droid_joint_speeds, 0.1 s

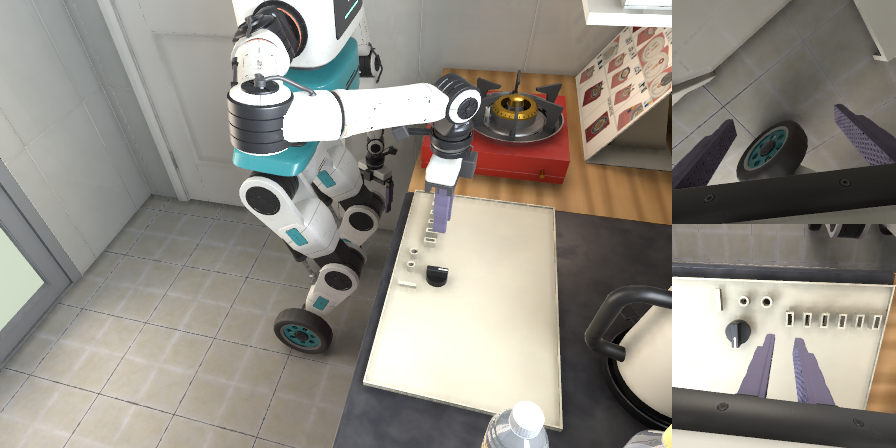R joints 110 68 -116 111 -86 80 47, 412 -341 871, 0 1 -100, 10 100 1, 24. L joints 6 19 -93 21 107 -7 47, 101 319 288, -2 -6 -100, 88 -48 1, 128. Torso joints 319. Base. Camera 463 -1016 1512, -27 67 -69, 95 30 -8

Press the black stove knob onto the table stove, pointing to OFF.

[-0.15, 0.28, -0.01, -0.43, -0.06, -0.03, -0.99, 0.81, -0.01, -0.01, 0.04, -0.01, 0.01, -0.01, -0.05, 0.00, 0.000, 0.000, 0.000, 0.00]
